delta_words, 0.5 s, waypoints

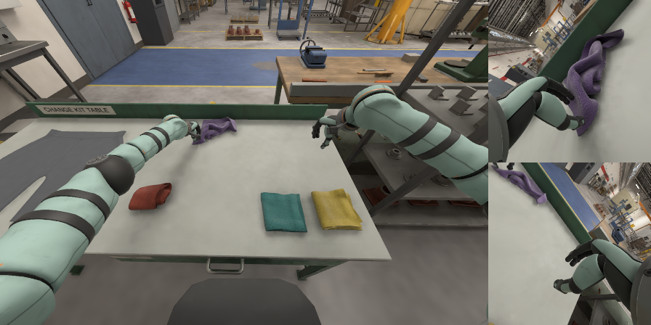R 253 366 414, 0 100 0, -17 0 98, 40, tips 13 13 104, 18 65 105, 4 66 105. L -229 517 615, 2 98 21, -9 21 -97, 36, tips 13 -15 104, 17 -63 105, 3 -64 105. Base. Head 0 42. Camera 751, 0 76 65, 100 0 0

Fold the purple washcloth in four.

R right 0 tipaway 0 open 1t500500500i500500500m500500500 L down 14 tipaway 0 close 1t500500501i500500500m500500500 B500500500 E499500
